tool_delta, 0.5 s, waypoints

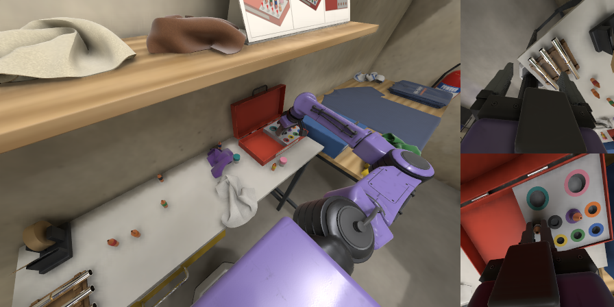R 251 503 596, -16 94 30, 88 0 47, 16. L -465 432 -101, 1 100 0, 21 0 98, 94. Base. Head -38 48. Camera 553, 0 74 67, 100 0 0

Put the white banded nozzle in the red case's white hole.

R499500503499500499514 L500500500500500501500 B500500500 E501501
